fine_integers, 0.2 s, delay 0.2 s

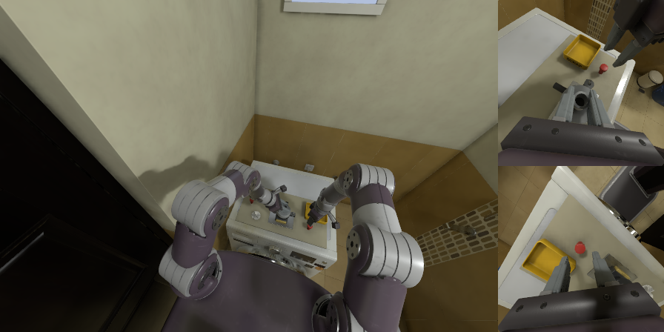R 443 -175 112, 0 1 -100, -78 63 1, 42. L 460 -27 129, 26 -65 -71, -92 -39 1, 27. Base. Camera -4 25 916, 64 21 -74, 31 -95 0
44293,-17490,11202,13552,-28335,-93,4248,45982,-2659,12935,21442,-14181,8668,2674,0,0,0

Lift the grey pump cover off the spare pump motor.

44410,-16564,15327,3992,-31962,-2342,4548,45478,-1676,16728,21633,-14028,8679,1682,5,3,0
